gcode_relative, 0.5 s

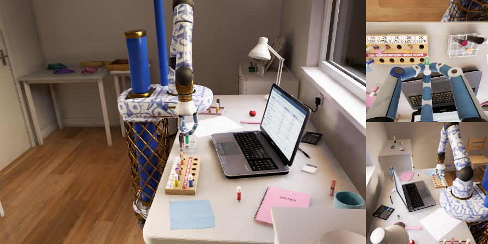R 133 -375 152, 0 1 -100, 50 87 1, 10, tips 0 -13 146, 12 7 146, -11 6 146. Base. Camera 307 -1600 695, -14 92 -37, 99 13 -5

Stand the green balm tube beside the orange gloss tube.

G91 G1 X-14.6 Y-17.3 Z-49.3 A0.0 B0.0 C0.0 S0.0
